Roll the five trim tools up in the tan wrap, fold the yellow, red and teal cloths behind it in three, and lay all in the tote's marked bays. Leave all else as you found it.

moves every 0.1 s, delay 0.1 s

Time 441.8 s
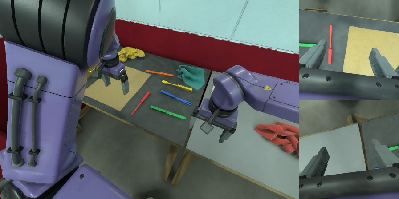C548 R549609310500600500414500551094e601536247 L463607363500600500414500551094e478512290 E531548

hold
E491499
E468497
E435494
E401492
E374489
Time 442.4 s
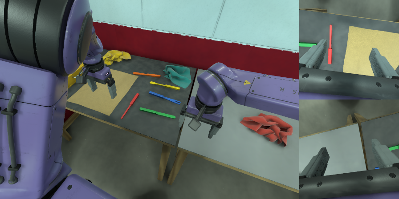C547 R537609316500600500407500537094e598537261 L444607355500600500407500537094e469512286 E522547

E360488
E360488
E376489
E404492
E441495
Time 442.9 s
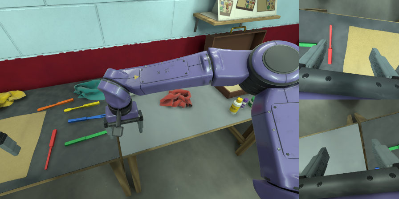C543 R474610319500600500405500470094e556538315 L377608290500600500405500470094e441513253 E483544

hold
hold
hold
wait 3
E499498
E491481
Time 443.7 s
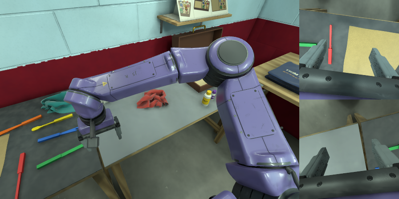C543 R461611314500600500410500456094e542538322 L370608271500600500410500456094e438513244 E474543

E476451
E459418
E447395
E445390
E453407
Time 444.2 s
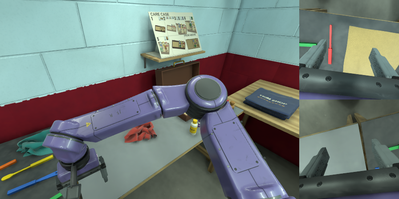C527 R450617305500600500417500444094e530544324 L365614251500600500417500445094e437519233 E467528

E470439
hold
hold
hold
hold
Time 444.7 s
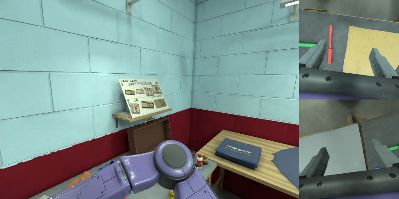C509 R438624295500600500427500432094e514552327 L363622228500600500427500432094e436527222 E457509

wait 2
E501500
E513502
E535506
E565512
E596517
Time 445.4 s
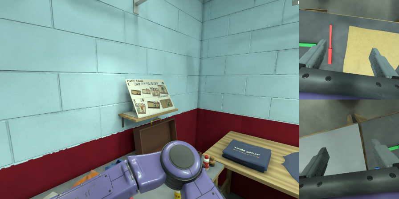C509 R443624300500600500422500437094e521552326 L364622238500600500422500437094e436527226 E461509

E625522
E647526
E663529
E670530
E669530
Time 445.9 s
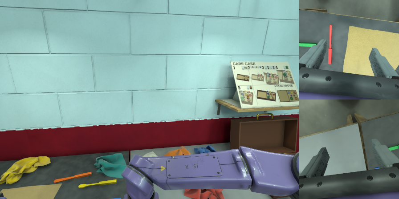C516 R503621320500600500400500501094e580549290 L403619323500600500400500502094e451524267 E501516

E661528
E644526
E621522
E592516
E559510
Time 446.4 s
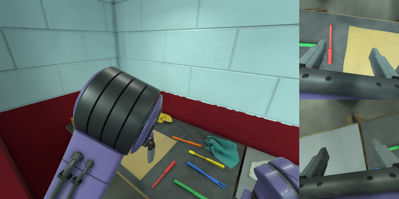C523 R565618294500600500426500567094e602546221 L492616364500600500426500568094e491521290 E543524

hold
hold
hold
hold
hold
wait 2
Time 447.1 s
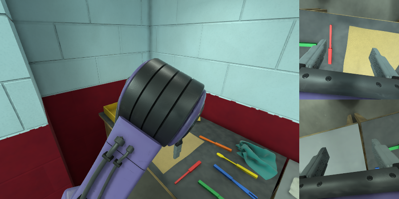C525 R577617280500600500441500581094e599545201 L520615363500600500442500581094e504520291 E554526

Le504502498
Le508504496
hold
hold
hold
hold
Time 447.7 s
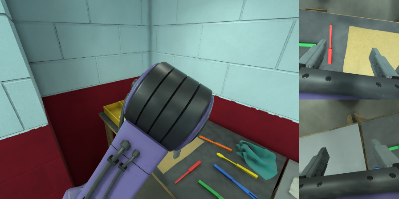C525 R577617280500600500441500581094e599545201 L520615363500600500442500581094e506521290 E554526

hold
E494510
E484527
E475541
E477539
hold
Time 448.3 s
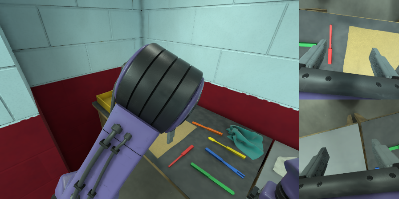C532 R574615286500600500436500577094e601542208 L511613364500600500437500577094e502519291 E551532

hold
hold
hold
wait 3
B500500497
B500500490
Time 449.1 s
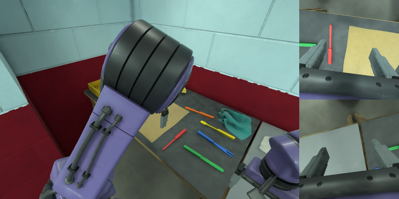C535 R572613289500600500434500575094e601541212 L506611365500600500434500575094e500517291 E549535

B500500479
B500500467
R501500499 L502499499 B500500456
R501500498 B500500447
B500500439
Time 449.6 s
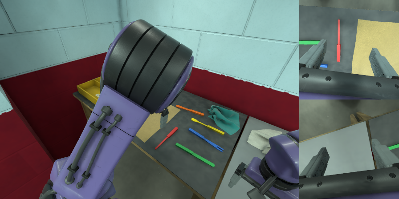C535 R572613289500600500434500575094e601541212 L506611365500600500434500575094e500517291 E549535

B500500433
L501500499 B500500427
B500500422
B500500418
R501500499 B500500416
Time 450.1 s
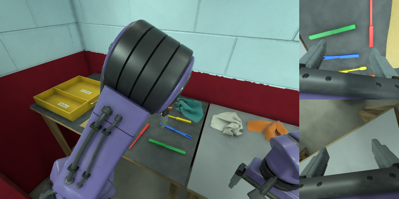C535 R572614288500600500434500575094e601541212 L507611365500600500434500575094e500517291 E549535

B500500416
B500500417
B500500420
B500500424
B500500430
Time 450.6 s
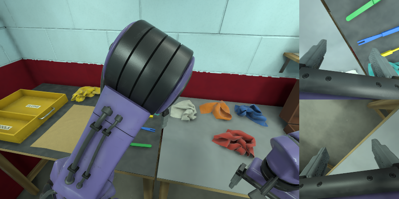C535 R572614288500600500434500575094e601541212 L507611365500600500434500575094e500517291 E549535

R499499500 B500500437
B500500445
R499499501 B500500454
L499500501 B500500463
R499500501 B500500474
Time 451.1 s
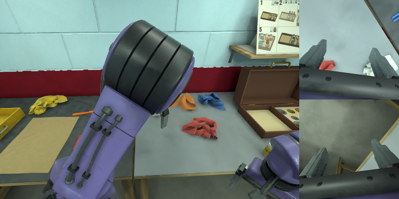C535 R572613288500600500434500575094e601541212 L507611365500600500434500575094e500517291 E549535

L498500501 B500500485
R499500501
L498500500
hold
hold
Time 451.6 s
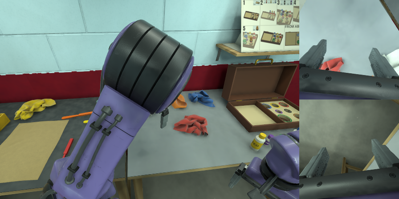C535 R572613289500600500434500575094e601541212 L506611365500600500434500575094e500517291 E549535

hold
hold
E514500
E542499
E577498
E604497
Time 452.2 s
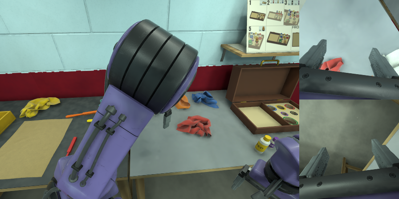C535 R574613285500600500437500578094e600541207 L513611365500600500438500578094e503517291 E552535

E616496
E607497
E579498
hold
hold
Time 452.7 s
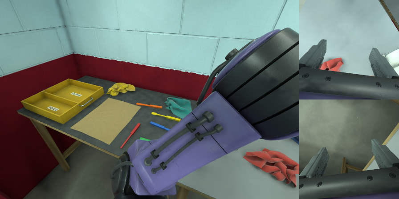C534 R593614240500600500485500599094e576541160 L580611340500600500486500599094e535518281 E582535

hold
hold
hold
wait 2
E496500
E484499
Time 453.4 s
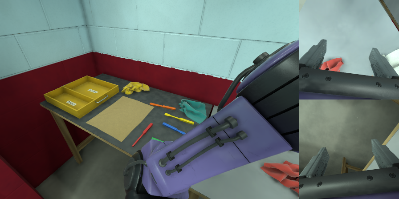C534 R594614234500600500492500600094e572541154 L588612334500600500492500600094e538518279 E586534

E464499
E440499
E415498
E392498
E370498
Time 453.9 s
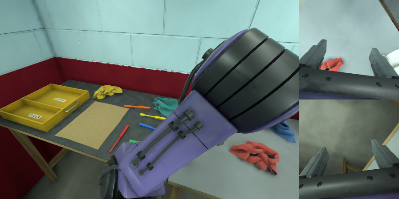C534 R589614257500600500467500594094e588541175 L558612353500600500467500594094e524518287 E571534

E352497
E336497
E325497
E316497
E312497
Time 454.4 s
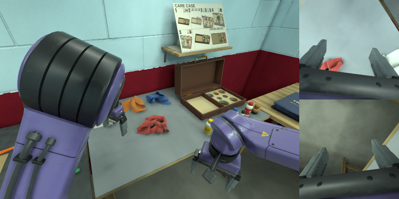C533 R548614308500600500413500549094e601542245 L462612359500600500413500550094e480518287 E530533

E311496
E315496
E322497
E333497
E347497
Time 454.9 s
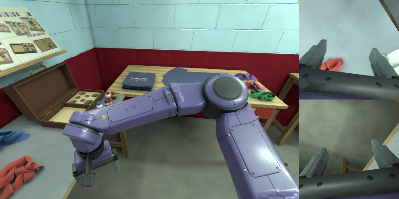C532 R453615308500600500415500448094e534542324 L366612257500600500415500448094e438518238 E469532

E365497
E385498
E408499
E433499
E459499
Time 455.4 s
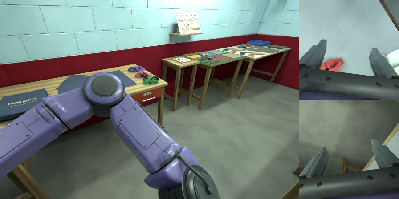C531 R414615262500600500464500407094e468543324 L376613169500600500464500407094e445519197 E431532

hold
hold
hold
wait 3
E501501
E512504
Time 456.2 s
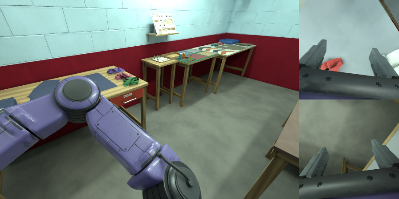C531 R411615253500600500474500403094e458543320 L383613156500600500474500404094e448519192 E425531

E535511
E566520
E599530
E627539
E647545
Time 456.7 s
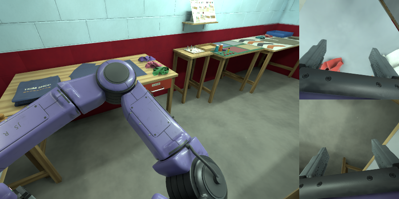C536 R421613278500600500448500414094e486541329 L368611192500600500448500415094e440517208 E442536

E656548
E655548
E642544
E618536
E586526
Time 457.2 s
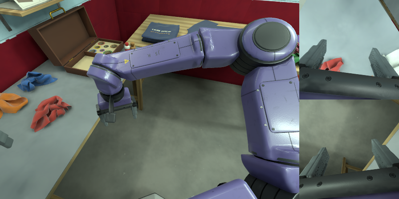C550 R479608322500600500403500476094e561536313 L381606299500600500403500476094e444512259 E486550

E551516
hold
hold
hold
hold
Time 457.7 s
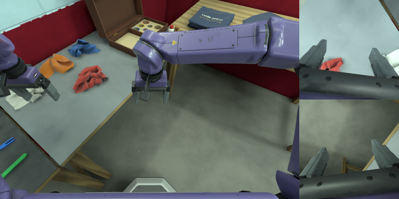C554 R501607325500600500400500499094e579534297 L401604326500600500400500499094e452510273 E500554

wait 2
B500500499
B500500494
B500500484
B500500473
B500500462
R502500500 L502499501 B500500453
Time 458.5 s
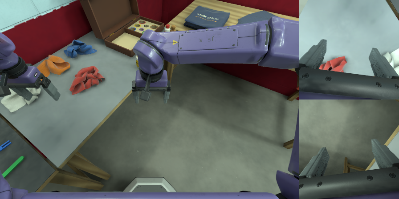C554 R502607325500600500400500499094e579534297 L401604326500600500400500500094e453510273 E500554

B500500444
B500500437
L501500501 B500500430
B500500425
R501500500 B500500420
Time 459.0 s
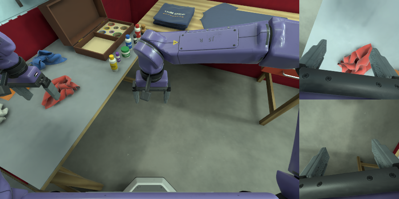C554 R502607325500600500400500499094e579534297 L401604327500600500400500500094e453510273 E500554

L501500500 B500500418
B500500416
B500500416
B500500417
B500500421
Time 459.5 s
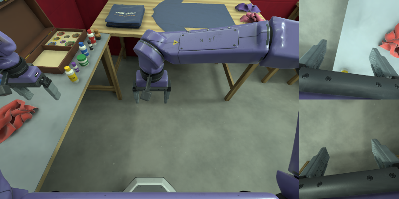C554 R502607325500600500400500499094e579534297 L401604327500600500400500500094e452511273 E500554

B500500425
B500500431
B500500438
B500500446
L499500499 B500500454
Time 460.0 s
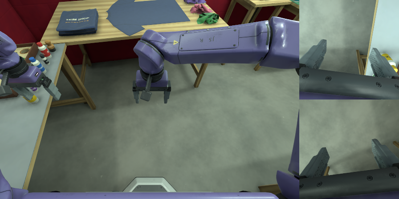C554 R502607325500600500400500499094e581534296 L401604327500600500400500500094e454511274 E500554

B500500464
B500500474
L499500499 B500500485
R498500499 L498500499 B499500495
B494500500
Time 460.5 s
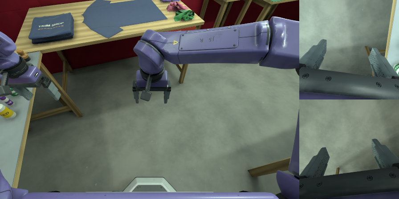C554 R502607325500600500400500499094e579534297 L401604327500600500400500500094e452510273 E500554

B485500501
B475500501
R500498497 B466500500
B458500500
L500499498 B451500500
